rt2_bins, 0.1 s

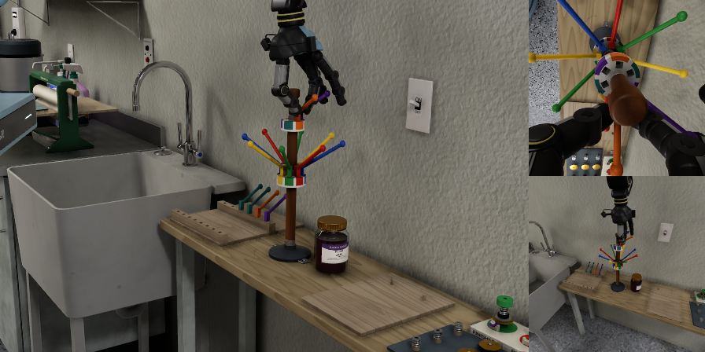R 775 137 365, 14 1 -99, 82 56 12, 5, tips 0 -14 174, 30 94 176, 0 14 178, -30 95 176. Camera 579 -1423 612, 7 96 -25, 100 -7 1

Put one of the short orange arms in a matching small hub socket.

0 128 128 129 129 129 128 248 128 127 128 128 129 128 128 129 128 128 129 128
